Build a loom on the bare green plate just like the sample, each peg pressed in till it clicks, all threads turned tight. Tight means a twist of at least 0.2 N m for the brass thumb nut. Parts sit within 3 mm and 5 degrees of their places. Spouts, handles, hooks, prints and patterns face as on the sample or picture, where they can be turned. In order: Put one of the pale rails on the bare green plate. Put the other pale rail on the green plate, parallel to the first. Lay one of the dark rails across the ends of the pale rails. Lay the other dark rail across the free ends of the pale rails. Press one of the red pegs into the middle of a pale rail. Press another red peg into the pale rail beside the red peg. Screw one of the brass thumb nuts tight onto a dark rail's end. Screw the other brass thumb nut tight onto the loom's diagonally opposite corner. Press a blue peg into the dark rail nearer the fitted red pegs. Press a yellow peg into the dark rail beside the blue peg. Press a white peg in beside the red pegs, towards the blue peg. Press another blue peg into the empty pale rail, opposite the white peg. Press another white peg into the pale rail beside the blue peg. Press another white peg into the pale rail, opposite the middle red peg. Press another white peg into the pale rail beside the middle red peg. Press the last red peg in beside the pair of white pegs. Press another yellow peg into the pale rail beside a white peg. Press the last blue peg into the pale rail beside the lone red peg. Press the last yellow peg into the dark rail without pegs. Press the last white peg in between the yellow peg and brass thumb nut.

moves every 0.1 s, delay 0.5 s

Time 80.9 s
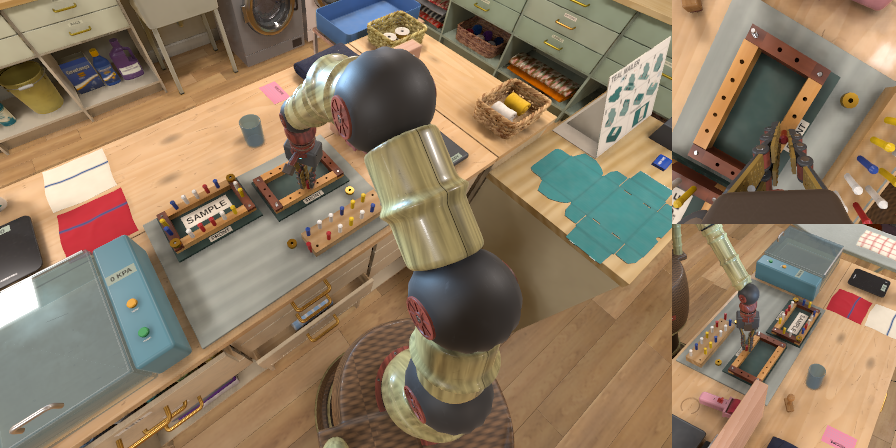C559 R478692403501600509593503464011e512556324

R502502498
hold
hold
R502499499500500500500
hold
hold
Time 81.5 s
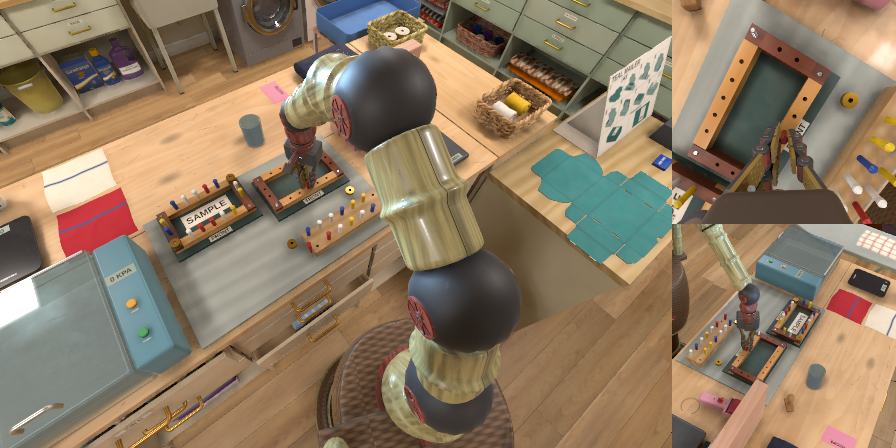C559 R478692403501600508593502464011e512556323

hold
hold
hold
hold
R501492499
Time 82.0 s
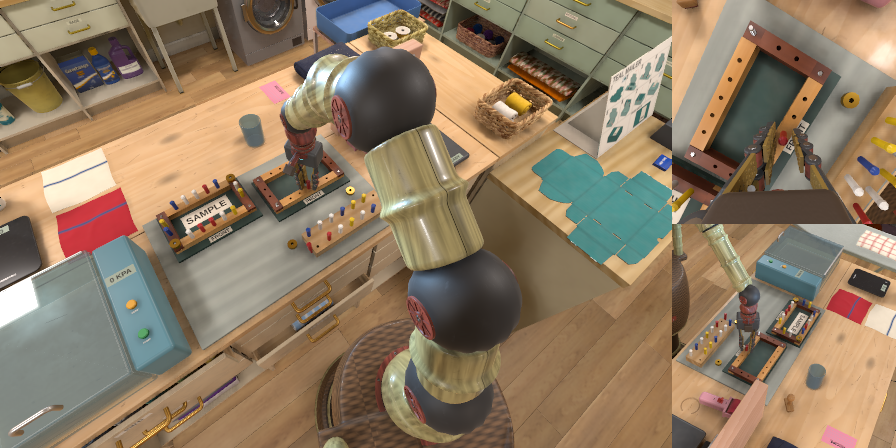C559 R478693402501600507593502464026e513556322

R501484498500499500500
R501472497499498500500
R502467493499497500500
R502471481499496500500
R503481467498496500500
R504491453498495500500
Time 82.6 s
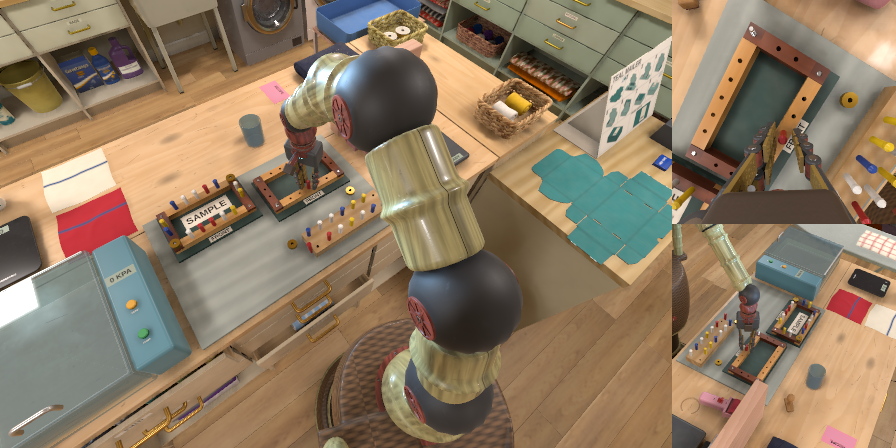C559 R478690402501600508593502464026e513555321

R504496447498495500500
R505499442497495500500
R504499442497495500500
R505499442497495500500
R504500443497495500500
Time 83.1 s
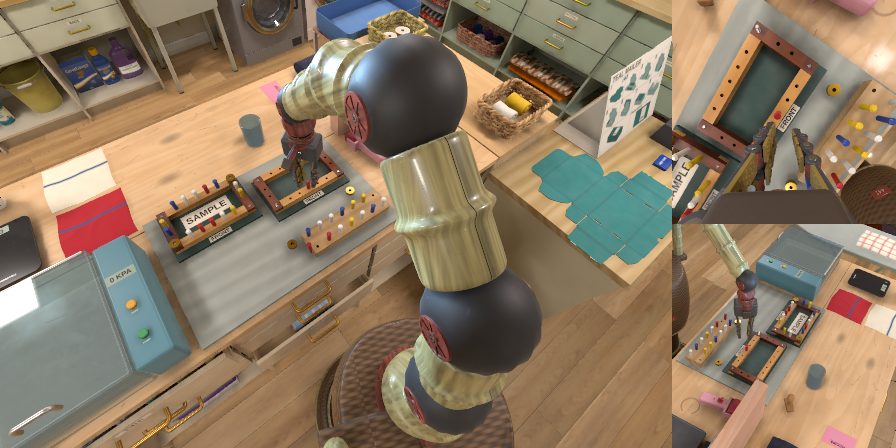C559 R479679390500600506595501470026e517546310

R504504449497496500500
R504509457498496500500
R503512473
R502511487
R501508497
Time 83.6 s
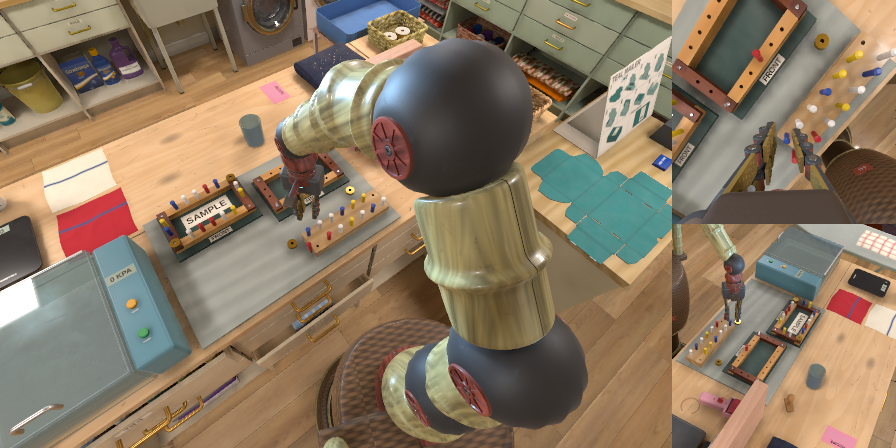C559 R481679362500600502598500479026e521539294

hold
hold
hold
hold
R501502499
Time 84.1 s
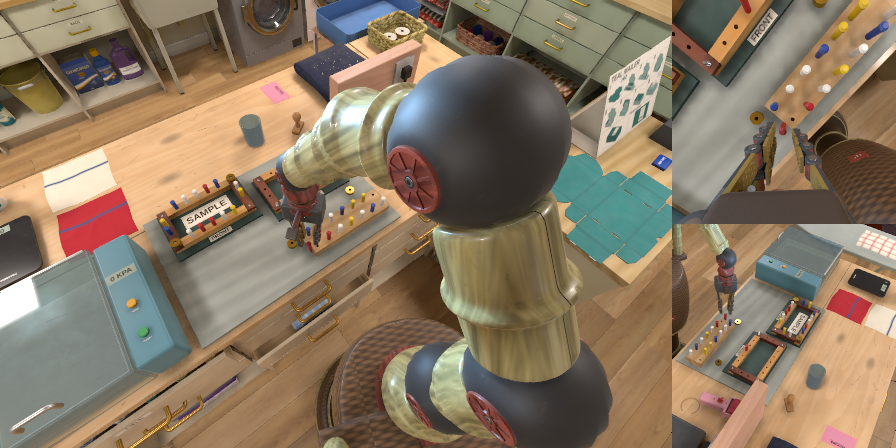C559 R481685350500600501598500483026e522538290

R500506499499500500500
R500512500
R500514500500500501474
R501514499
R501509498
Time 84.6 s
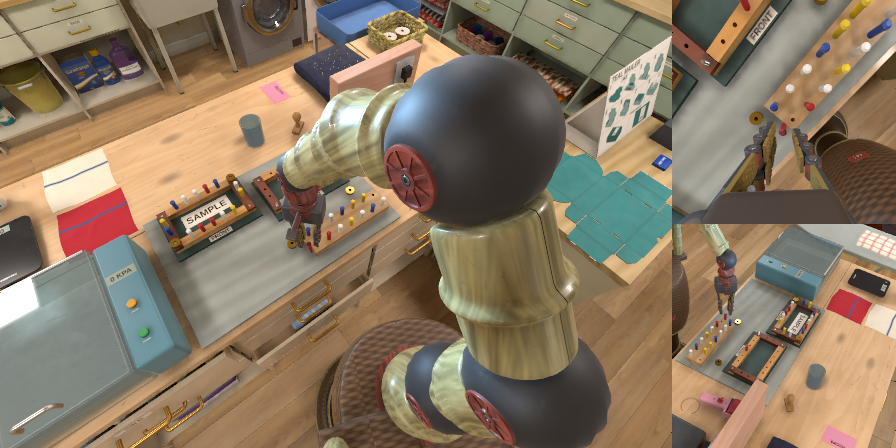C559 R481685350500600501598500483026e522539290

R501503499500500500500
hold
hold
hold
hold
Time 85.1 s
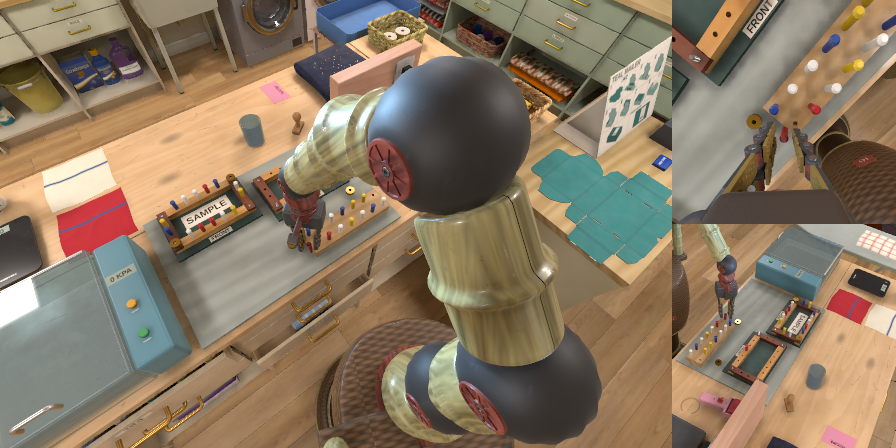C559 R481692349500600500598500483026e519541294

hold
hold
hold
hold
R501493499
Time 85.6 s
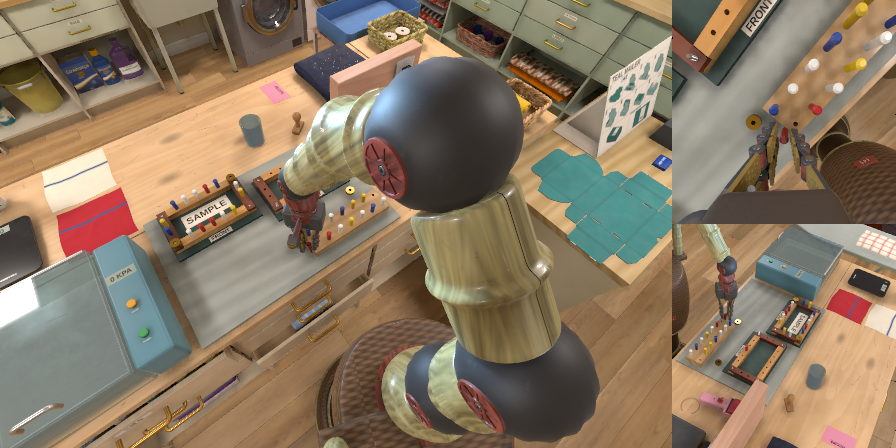C559 R481692350500600500598500483012e519541295

R501485499500501500500
R501471499500502500500
R502461500500503500500
R500458506500504500500
R498463514499504500500
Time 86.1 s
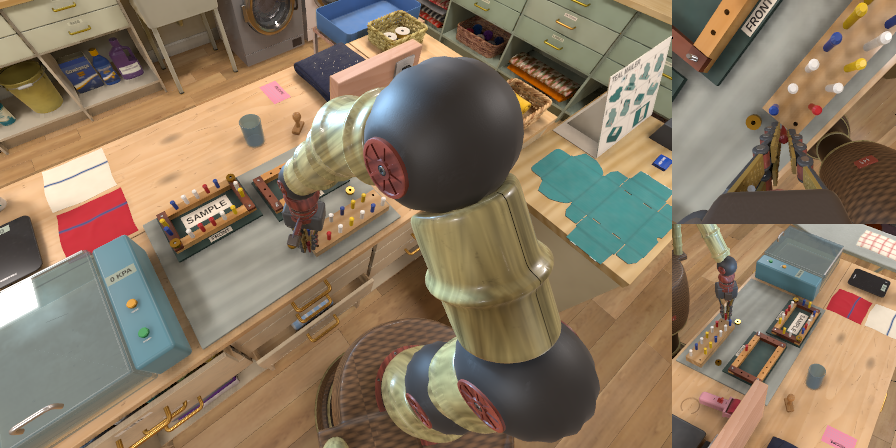C559 R481691350500600500598500483011e519541294

R495476529499504500500
R492489542500504500500
R491497551500505500500
R490499554501505500500
R491498554501505500500
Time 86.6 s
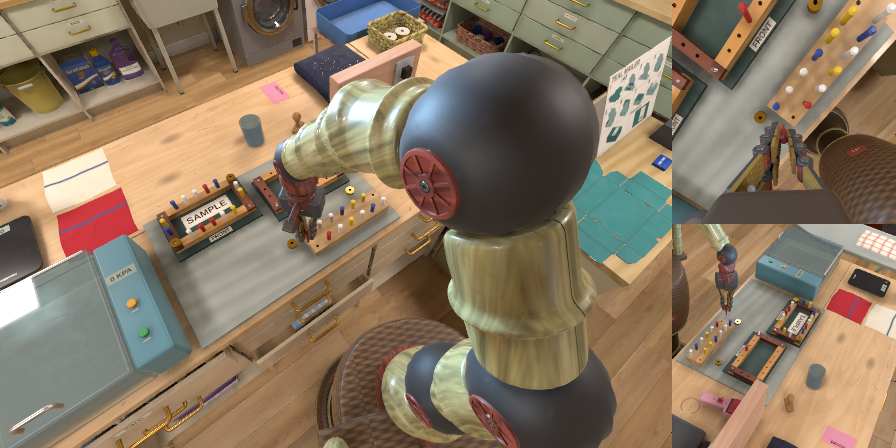C559 R480675353500600500597500477010e524536288

R491498553501504500500
R491500550501504500500
R491504545501504501500
R494515532501503501500
R498524519502502500500
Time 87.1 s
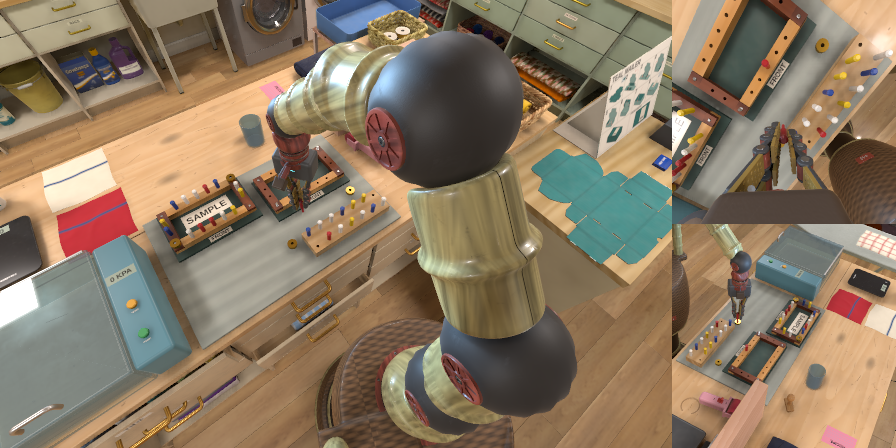C559 R475672377500600499595499469010e518542303

R500525506502501500500
R500517500
R501507498
hold
hold
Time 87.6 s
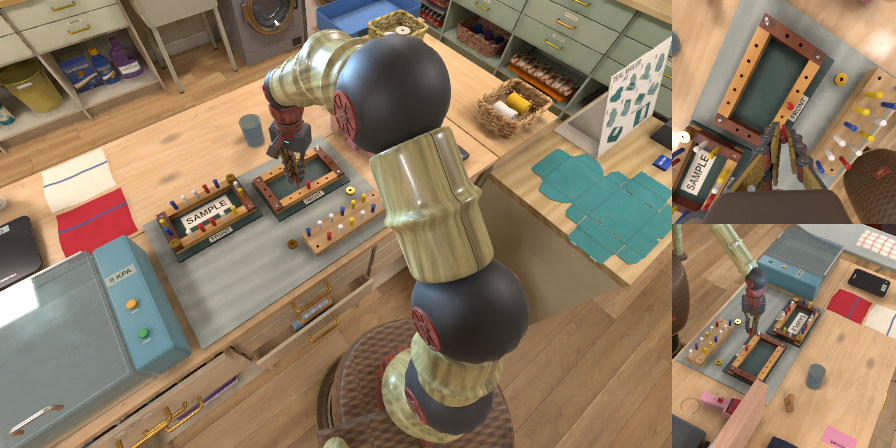C559 R471678396500600499593499464010e512551317

hold
R501500498
R502502498
R502505498
R502506499
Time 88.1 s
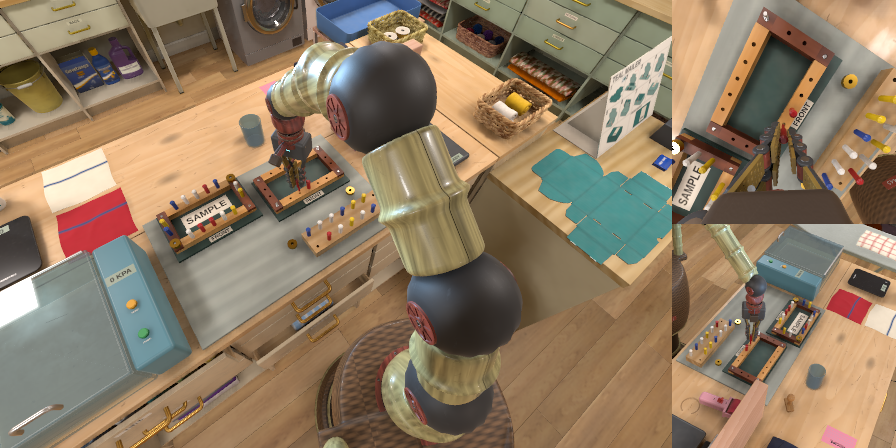C559 R471683397500600500593500464010e511553319

R501504499
R501501499
hold
hold
hold
R501504499
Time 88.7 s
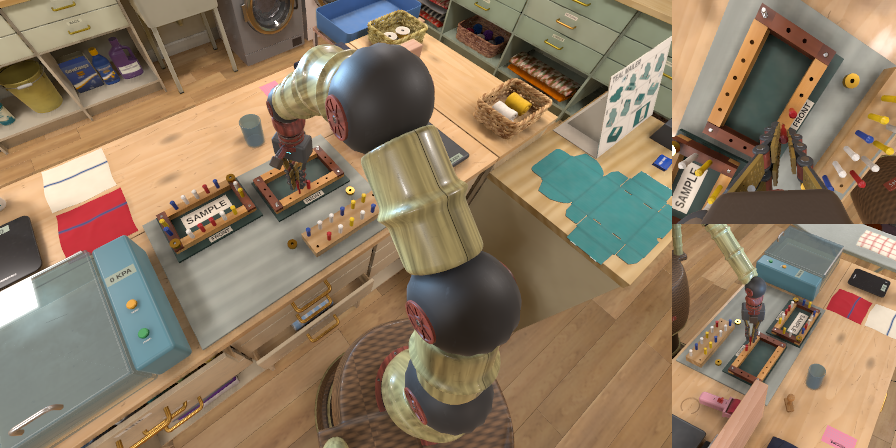C559 R472686396500600500593500464010e511554320

R501510499
R501515498
R502514498
R503514496
R503514494
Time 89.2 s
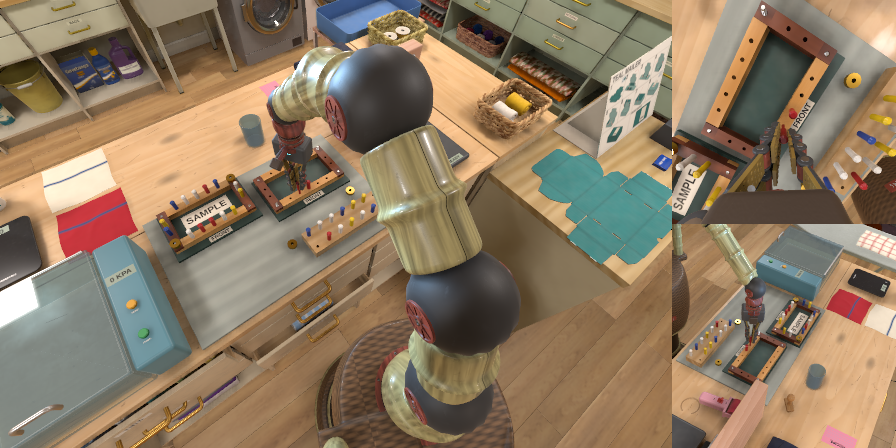C559 R471686396500600500593500464010e511555320

R504514493
hold
hold
R503510495
R503507496498500499515
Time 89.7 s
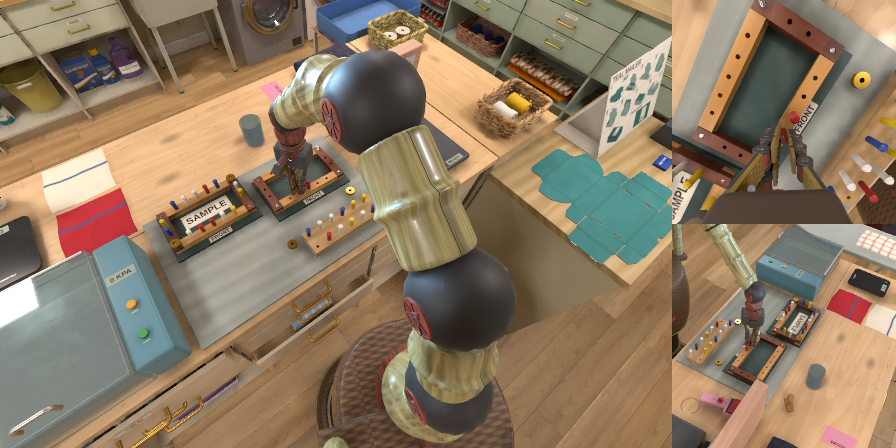C559 R471692397499600501593501464010e510557322

R502504497
R502502497
R502502497
hold
hold
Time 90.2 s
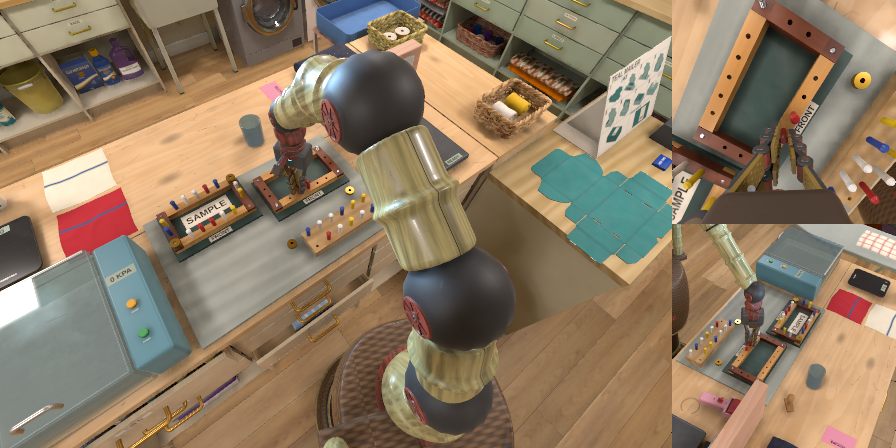C559 R471692397500600501593501464010e509557323

hold
hold
hold
hold
hold
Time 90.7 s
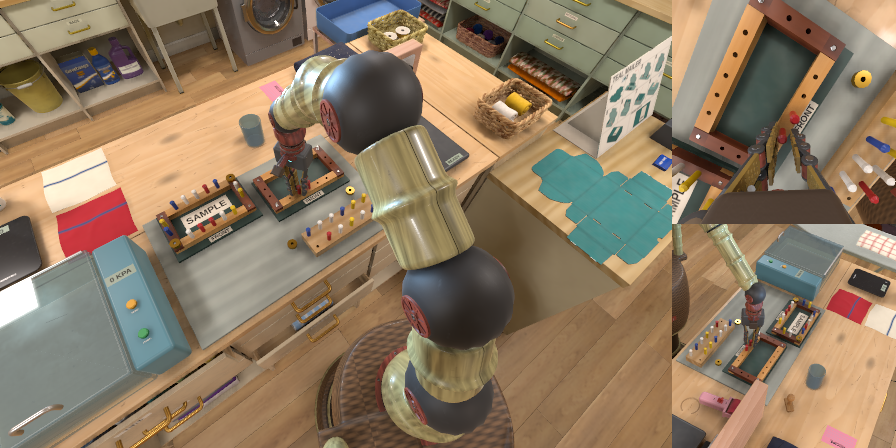C559 R472693396500600499593500464026e510558323

hold
R501491499500496501500
R501483499500490501500
R503470500500482500500
R507463500500476500519
R519466503501472500500
R534479504500470500500
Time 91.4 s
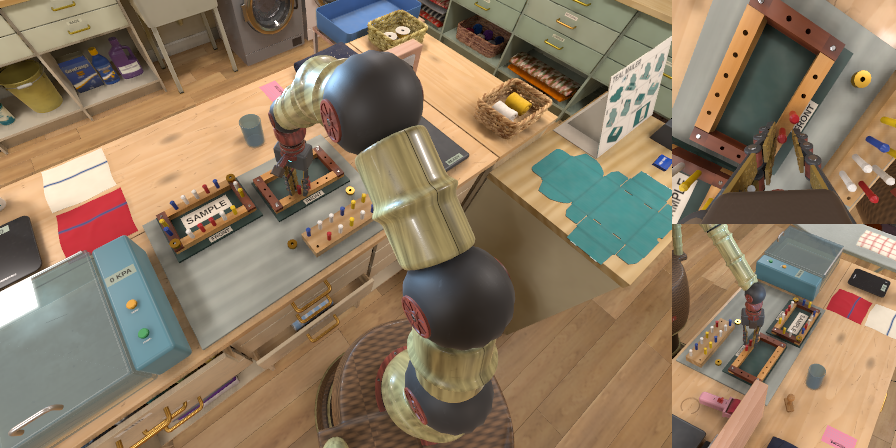C559 R472693396500600500593500464026e510557322

R549491507500467500500
R556497509500464500500
R560499510500462499500
R558501508500462499500
R548508507501467499500
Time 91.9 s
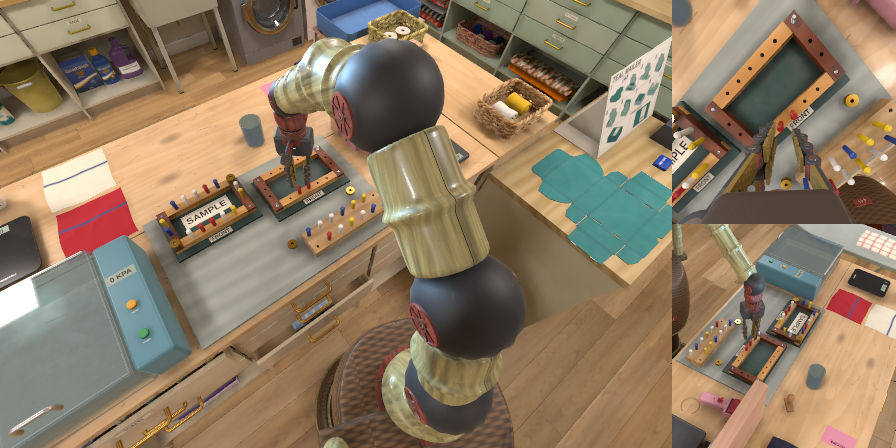C559 R476679397500600500600500501026e516550318

R536519505501473499500
R520533502500484499500
R508540501
R501535499
R500522500
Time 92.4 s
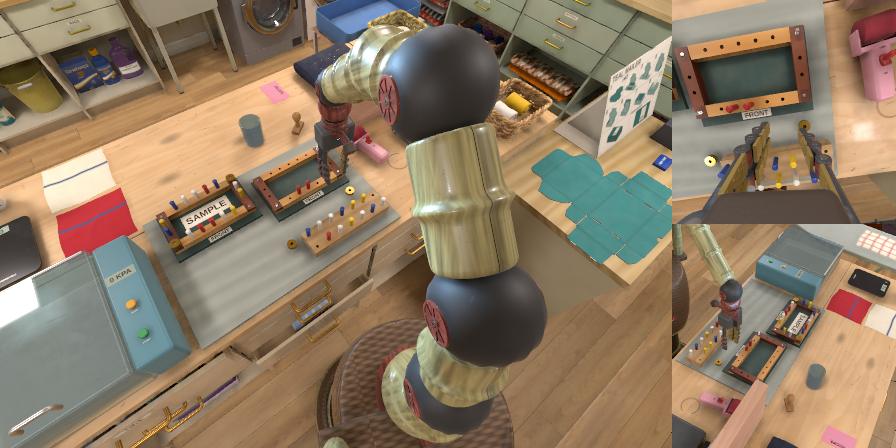C559 R503678402499600499580501559045e527549318

R501509499
hold
hold
hold
hold
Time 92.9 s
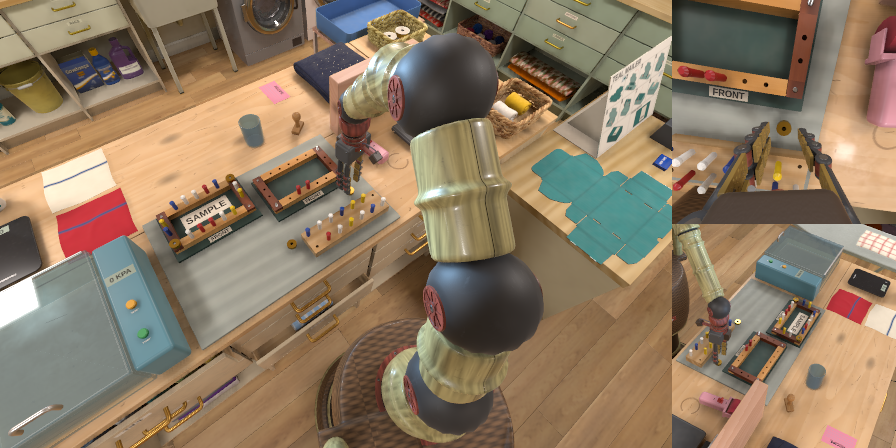C559 R510695403500600499568501574045e527556326

hold
R501503499
R501507499501500500473
R501511499
R500510499
